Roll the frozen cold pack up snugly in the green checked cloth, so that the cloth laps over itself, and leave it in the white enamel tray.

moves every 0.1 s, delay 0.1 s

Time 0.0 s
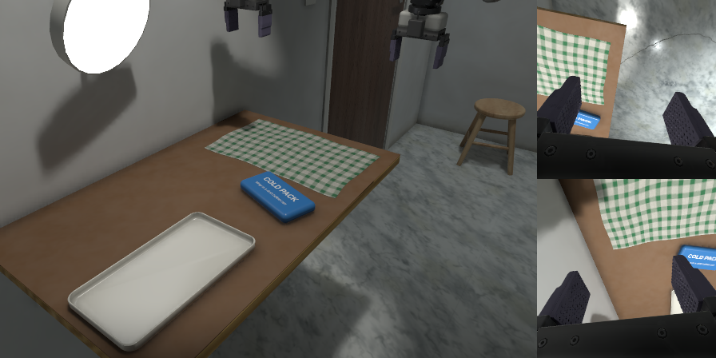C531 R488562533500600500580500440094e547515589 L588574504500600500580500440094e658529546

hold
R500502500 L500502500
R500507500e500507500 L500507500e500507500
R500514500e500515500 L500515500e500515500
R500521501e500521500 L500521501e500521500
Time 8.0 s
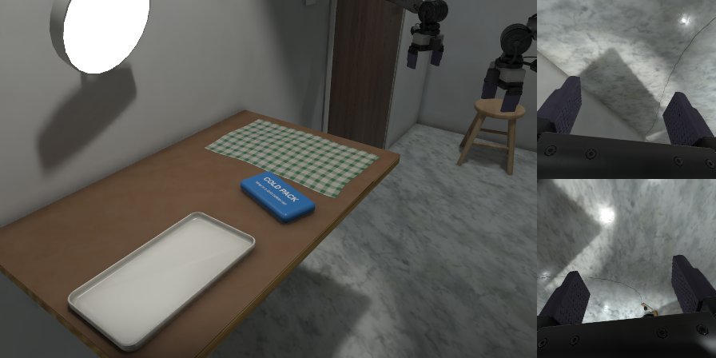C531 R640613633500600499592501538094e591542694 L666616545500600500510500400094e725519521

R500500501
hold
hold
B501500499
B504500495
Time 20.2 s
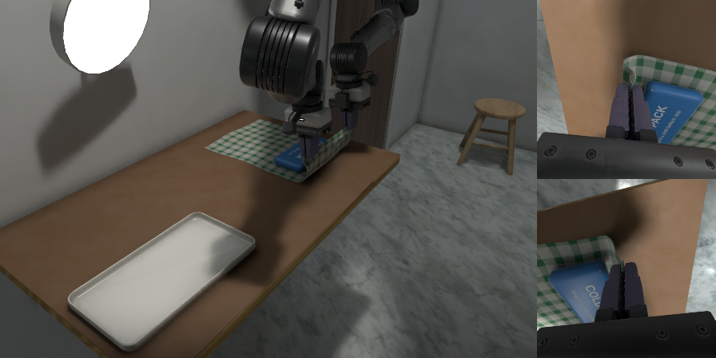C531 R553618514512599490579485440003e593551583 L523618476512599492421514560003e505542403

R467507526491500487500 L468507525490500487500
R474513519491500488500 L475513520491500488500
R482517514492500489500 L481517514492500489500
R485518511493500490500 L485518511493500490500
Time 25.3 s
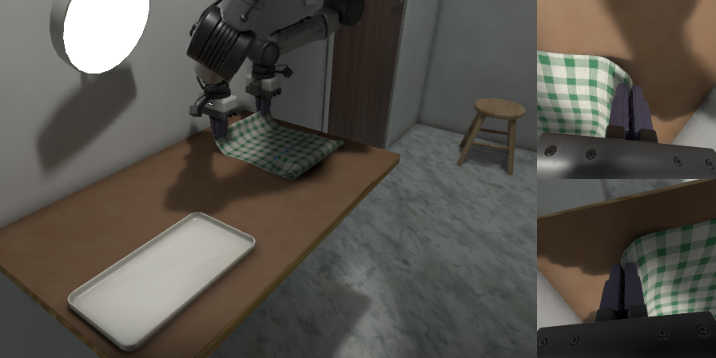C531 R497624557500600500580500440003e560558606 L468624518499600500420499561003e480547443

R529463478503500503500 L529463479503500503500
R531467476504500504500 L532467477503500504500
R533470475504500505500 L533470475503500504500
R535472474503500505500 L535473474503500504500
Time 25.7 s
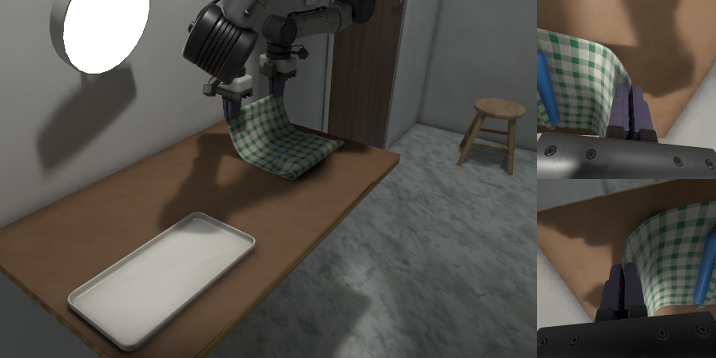C531 R508608549495600504579506439003e568557604 L479609510495600504421494560003e482544428

R537478473504500505500 L537479473504500505500
R538485471504500505500 L539486471504500506500
R540494469505500506500 L540494469504500506500
R540501470505500506500 L540501470505500506500
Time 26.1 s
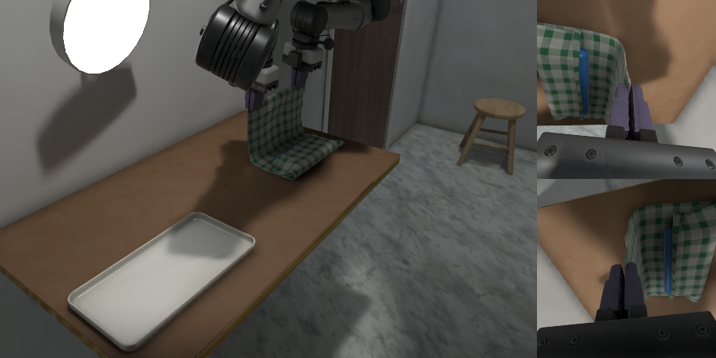C531 R523599537488599509579515440003e579555597 L494599498488599510421485560003e490542414

R540506470505500506500 L540506470505500507500e531492468
R540509470505500507500 L540509470505500507500
R538514472505500507500 L538514472505500507500
R536520473505500507500 L536520474505500507500
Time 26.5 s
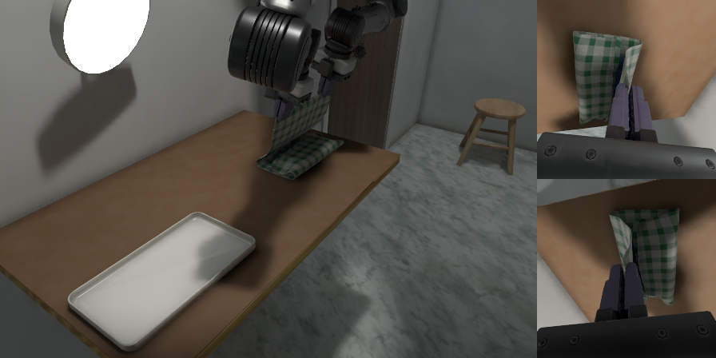C531 R540601524479596517576527441003e589553588 L510601486479596516423473558003e504539400

R532527476505500507500 L532527476506500507500
R529532478505500507500 L529531478506500507500
R523531483504500505500 L523531482504500506500
R518527487503500504500e496503483 L518528487503500505500
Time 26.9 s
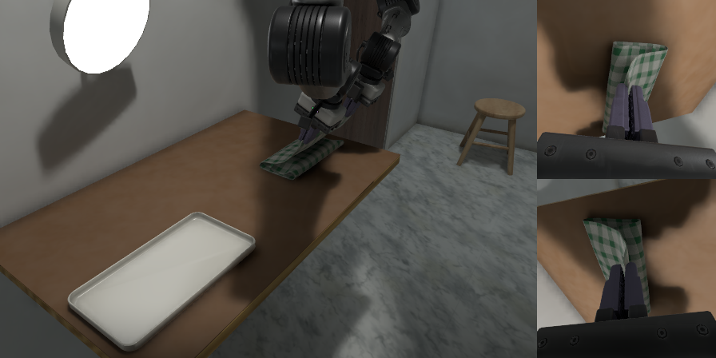C531 R554611514469592524573540444003e594551578 L524612475469592524426461555003e517536392

R514525490502500503500 L513525491503500503500
R511524491502500503500 L512523491503500503500
R511523491502500502500 L511523491502500503500e507505505
R510523493502500502500 L511523492502500503500e506507507
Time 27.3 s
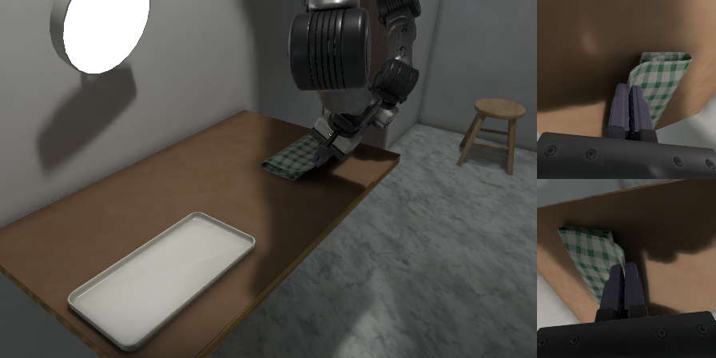C531 R561624508463589528570546446003e592552569 L532624470463589528429454553003e524538393

R509521494501500502500 L508521494
R507517495501500502513 L507517495501500501513
R505510496 L504510496501500501500
hold
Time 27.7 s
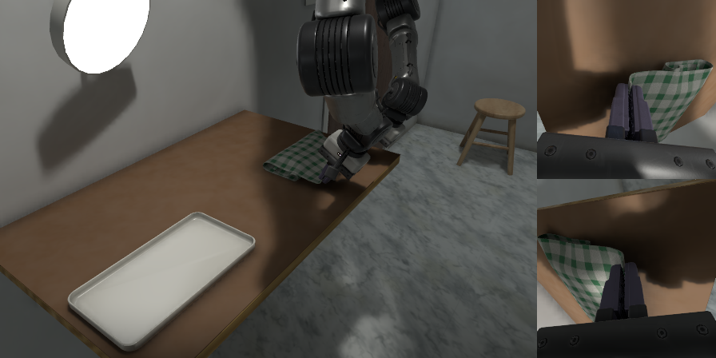C531 R565632506460587530569550447003e589553563 L535632467461587530430451552003e526540396

hold
hold
hold
R501499500 L501499500
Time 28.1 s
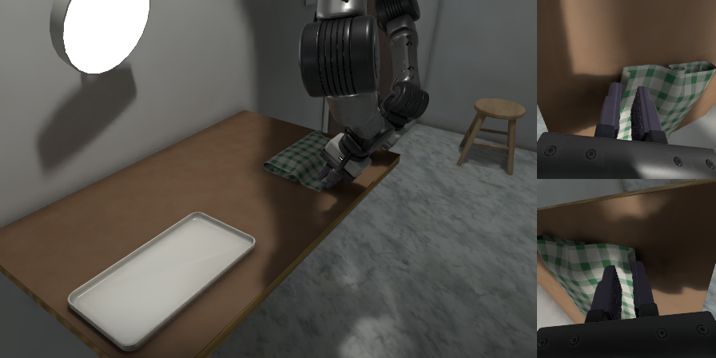C531 R565632505461587530569550447016e589553563 L535632467461587531431450552016e526540396

R503493498 L503493498
R507486495 L507486495
R510479492 L510479492
R511476491 L511476491
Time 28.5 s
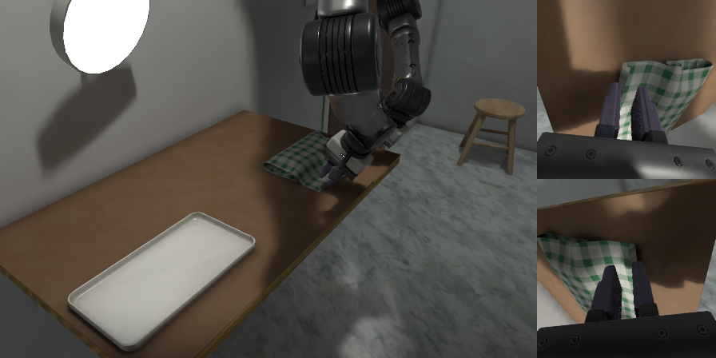C531 R566629505461587530569550447016e591552563 L536629466461587531431450552016e527539394

R510480493 L510479493
R507486495 L507486495
R503492498 L504493498
hold
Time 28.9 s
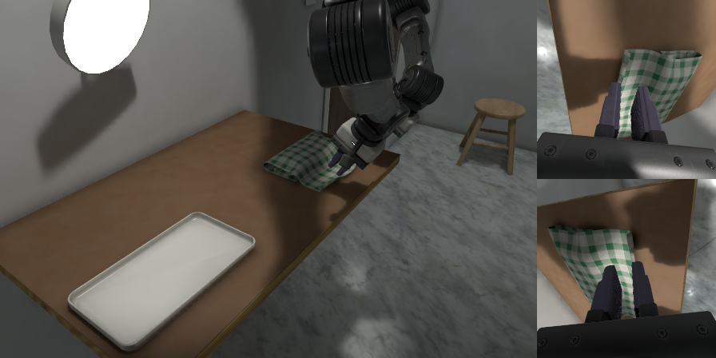C531 R570621501461587530569549447016e595549563 L540621463461587530431450552016e528534389

hold
R500500500 L500500500
hold
B503504498
B507513493
